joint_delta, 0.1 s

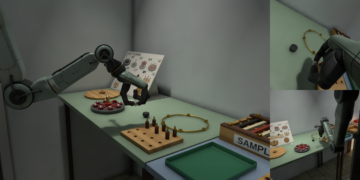R joints 25 6 115 -4 -82 4, 562 -215 85, 3 -3 -100, 87 -50 4, 6, tips 23 37 128, 24 70 131, 8 54 76, -13 51 68. Torso joints 610. Base. Camera -20 -947 380, 60 77 -23, 79 -62 1

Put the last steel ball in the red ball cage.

R439498509496487507494t501504499i501495498m500500500r500500501 B500500500
